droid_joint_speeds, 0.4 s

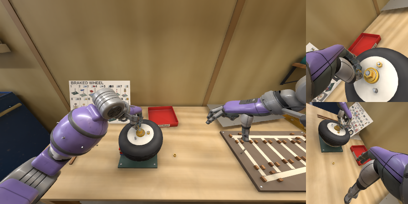R joints 48 64 -2 123 87 -86 -7, 416 -265 1070, 0 0 -100, 70 71 0, 96, tips 15 -12 123, 23 106 124, 6 106 125, -10 40 66. L joints 66 29 -38 119 36 -96 32, 497 78 996, 0 0 -100, -94 35 0, 4, tips 17 -39 123, 24 -60 125, 6 -55 124, -10 -43 55. Torso joints 456. Base. Head 0 34. Camera 163 0 1360, 83 0 -56, 0 -100 0

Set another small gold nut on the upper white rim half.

[-0.01, 0.00, 0.01, 0.00, 0.00, 0.00, 0.00, 0.00, 0.000, 0.000, 0.000, 0.000, 0.000, 0.000, 0.000, 0.000, 0.000, 0.000, 0.000, 0.000, 0.06, 0.06, 0.04, -0.21, 0.51, 0.31, -0.73, 1.00, 0.000, 0.000, 0.000, 0.000, 0.000, 0.000, 0.000, 0.000, 0.000, 0.000, 0.000, 0.000, 0.000, 0.000, 0.000, 0.000, 0.00, 0.00]
